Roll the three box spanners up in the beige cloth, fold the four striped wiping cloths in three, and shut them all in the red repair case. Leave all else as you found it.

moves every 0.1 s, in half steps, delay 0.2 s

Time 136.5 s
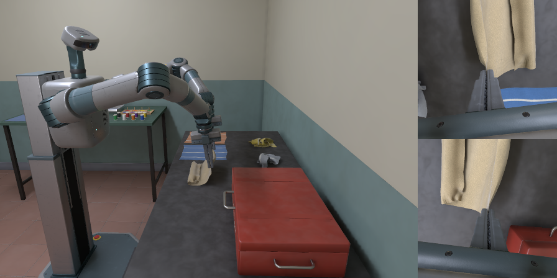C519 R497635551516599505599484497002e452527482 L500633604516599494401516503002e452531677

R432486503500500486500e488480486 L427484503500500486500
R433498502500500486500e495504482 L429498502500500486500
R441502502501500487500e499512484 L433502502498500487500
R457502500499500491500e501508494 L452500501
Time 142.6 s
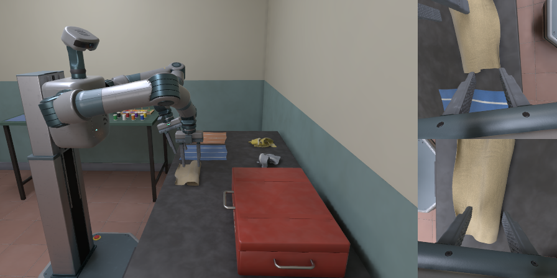C519 R478645575500600500600500496062e460541500 L461637608536593491407537504049e447541690

R499550498 L506486498499500491500
R499522498
hold
hold
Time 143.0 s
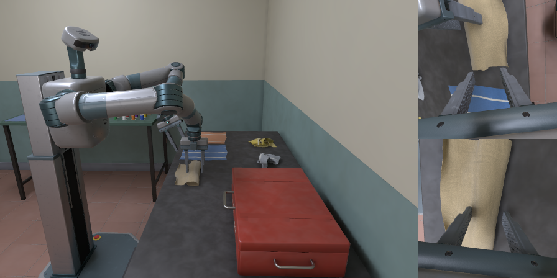C519 R479655576499600500600501496062e461548503 L462634608542590490410543503053e447541691

hold
hold
R498498497500500500493
L499498498
hold
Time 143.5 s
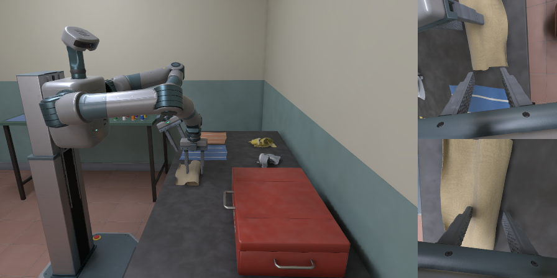C519 R479656576500600500600500496055e461549503 L462634608543590490410543503053e447541691

hold
R499498498499500498493
hold
hold
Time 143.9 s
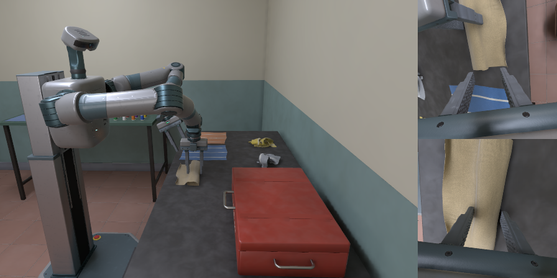C519 R479656576500600500600500496048e461548503 L463634608542590490410543503053e447541691

hold
R497500499502500499493
hold
R499498498500500500497
